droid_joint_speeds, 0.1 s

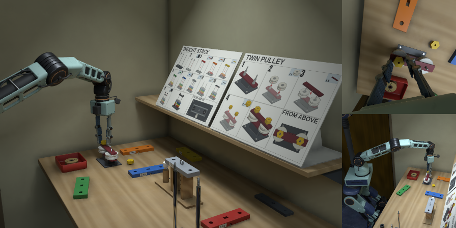R joints 11 61 42 59 -38 72 -166, 672 96 95, 0 0 -100, 22 -98 0, 41. Torso joints 311. Camera -325 -1220 628, 72 65 -25, 67 -74 0

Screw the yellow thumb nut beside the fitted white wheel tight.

[0.00, 0.00, 0.00, 0.00, 0.00, 0.00, 0.00, 0.71, 0.000]
